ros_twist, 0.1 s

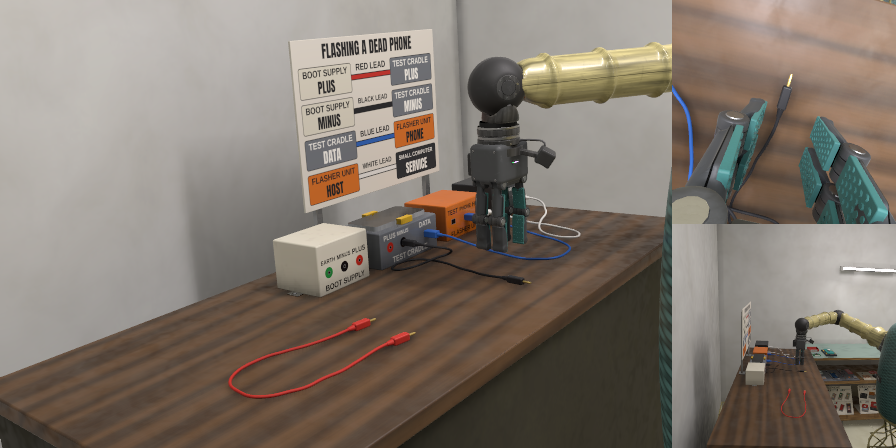R 603 -267 78, 0 0 -100, -5 100 0, 42. Base. Camera -106 685 400, 74 -63 -24, -67 -74 -8

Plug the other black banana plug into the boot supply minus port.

twist: {linear: {x: 0.001, y: -0.003, z: -0.042}, angular: {x: 0.00, y: 0.00, z: 0.00}}
gripper: {position: 0.042}
cmd_vel: {linear: {x: 0.000, y: 0.000}, angular: {z: 0.00}}
